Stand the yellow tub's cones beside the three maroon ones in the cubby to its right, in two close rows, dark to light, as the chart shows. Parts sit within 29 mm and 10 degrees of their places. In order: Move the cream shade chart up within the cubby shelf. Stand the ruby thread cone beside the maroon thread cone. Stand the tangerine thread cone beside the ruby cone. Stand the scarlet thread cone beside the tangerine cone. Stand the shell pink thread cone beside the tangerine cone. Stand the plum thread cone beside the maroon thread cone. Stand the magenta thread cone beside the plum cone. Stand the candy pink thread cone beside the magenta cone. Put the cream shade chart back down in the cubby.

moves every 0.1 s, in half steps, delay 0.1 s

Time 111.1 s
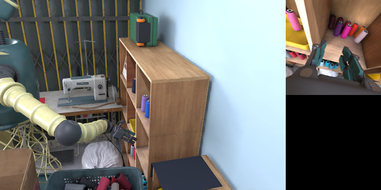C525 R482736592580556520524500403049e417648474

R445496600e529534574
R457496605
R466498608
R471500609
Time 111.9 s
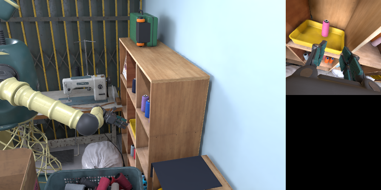C525 R466735637581556519523500403049e429660511

R544502588
R575502565
R598502544
R603502531500500500500
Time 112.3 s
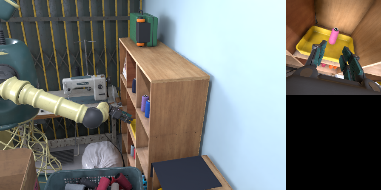C525 R477736655581556519523500403049e431662530

R595502521
R577500517e501500522
R555500510e499504513
R535500505503500499500e500500507
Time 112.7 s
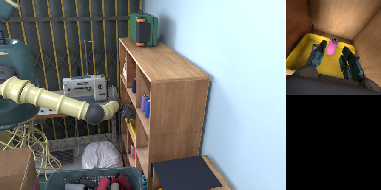C525 R496736660581556518523499403049e432660538

hold
R506498499
hold
hold
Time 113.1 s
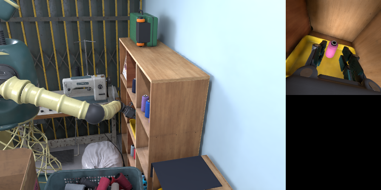C525 R499736661581556519523500403049e432660539

hold
hold
R498500499
hold
hold
R500500500
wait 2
R514512504500500500513
R528524508
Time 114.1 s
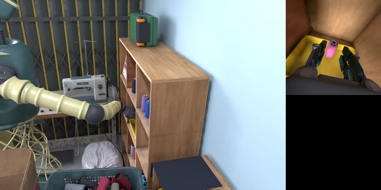C525 R499736660581556519523500403049e432660539

R540534511497500501500
R548538513
R547534512500500500500
R539530510
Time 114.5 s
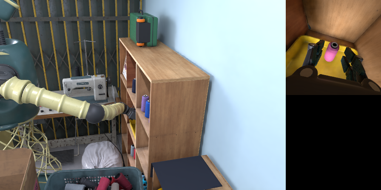C525 R508743663581556518523499403062e431663546

R528522508
R518514504
R510504504
R503500499
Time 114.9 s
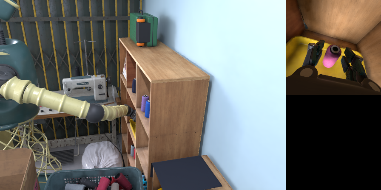C525 R514748664581556518522500403062e430666551

hold
hold
R500500500500500500468
hold
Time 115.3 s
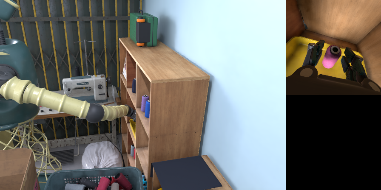C525 R515748664581556518523500403062e430666551

hold
hold
hold
hold
R497480501
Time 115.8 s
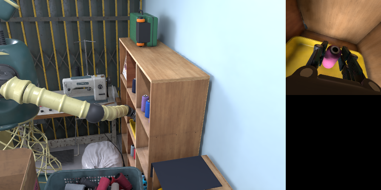C525 R515749664581556518523500403043e430666551

R491458499
R472444492
R445446487
R427452481
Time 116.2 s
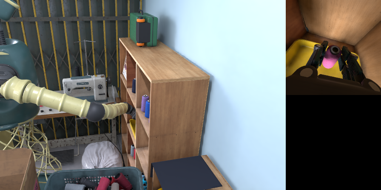C525 R512741664581556519523500403043e432662547

R417460479
R406474477
R400486476e496508457
R397494477
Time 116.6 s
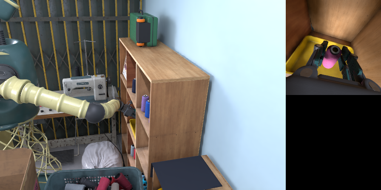C525 R494733659581556519523500403043e433658536

R398500470
R404504457
R417504440
R450502418
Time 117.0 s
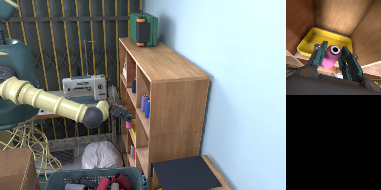C525 R472732652581556519523500403043e432660527

R484504401500500500500
R510504396
R521504393
R524504395
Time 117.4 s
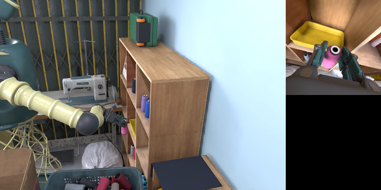C525 R466732632581556519523500403043e429658508

R526504396
R529504396500500500500
R531506397
R538506399
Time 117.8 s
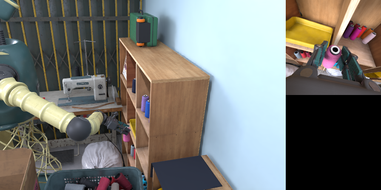C525 R472733609581556519523500403043e423653488

R547506404e463480423
R557508411
R565512418500498500500
R576514429
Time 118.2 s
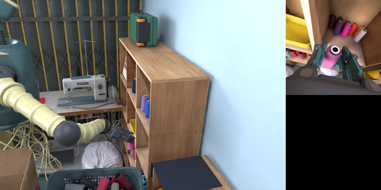C525 R482735588581556519523500403043e415648471

R584516439
R590516452
R597516461
R601516473
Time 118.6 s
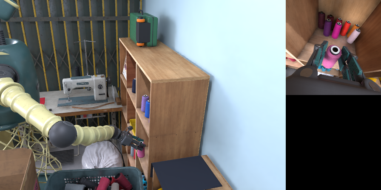C525 R501739574580556520524500403043e413645467

R602518483
R602520490
R600518491
R588514495
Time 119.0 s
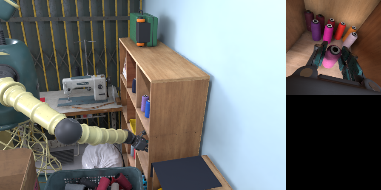C525 R523743569580556520524500403043e418646475

R570512496
R548508499
R529504499
R513500501
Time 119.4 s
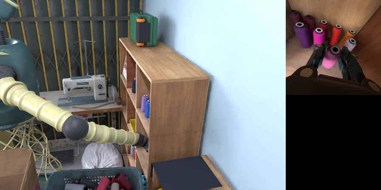C525 R540746567580556520524500403043e423648484

R503500502
hold
hold
R499498502
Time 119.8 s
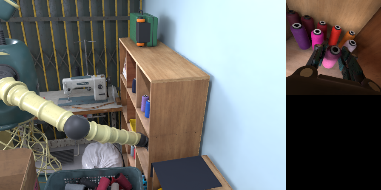C525 R541746568580556520524500403043e423648485

hold
R499498502
hold
R499498502
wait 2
R515502507
R533504511
R542506516
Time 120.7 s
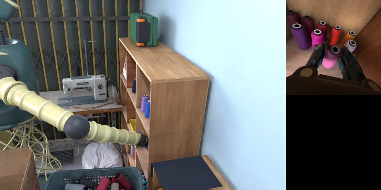C525 R543746568581556520524500403043e424648487

R544504513
R541504513
R538504511
R524510507
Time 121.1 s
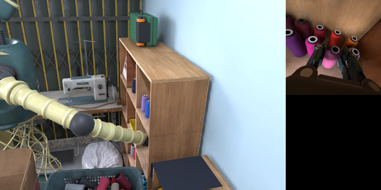C525 R552748571580556520524500403043e427650496

R510514504
hold
hold
R500504500
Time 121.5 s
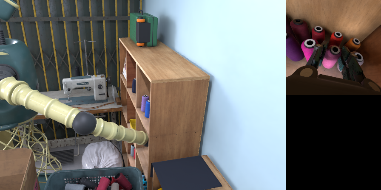C525 R555749572581556520524500403043e428652500

R500504500
R500504500500498500510
R500504500500498500506
R500500500
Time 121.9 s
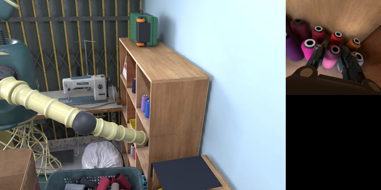C525 R556750572580556520524500403046e428652500

hold
hold
hold
hold
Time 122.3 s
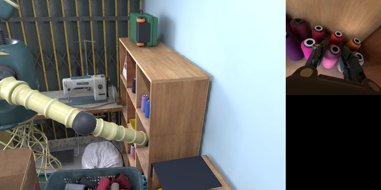C525 R556750572580556520525500403049e428652500

hold
hold
R482492496
R461486490
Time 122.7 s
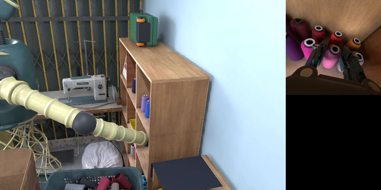C525 R555750572580556520525500403049e428652500

R446478485
R433476487
R419472490
R408470493
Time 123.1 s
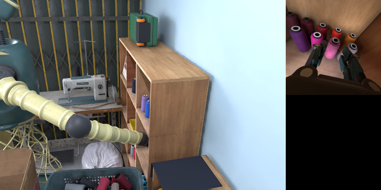C525 R542745569581556520524500403049e425648488

R402468496
R398468498
R397468500
R397468500
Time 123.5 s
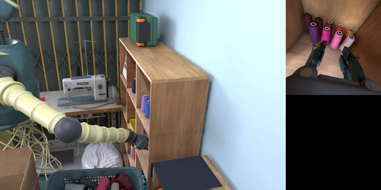C525 R520738568580556520524500403049e418644473

R396468502
R395468503
R399464511497498501500
R404460523494496499500
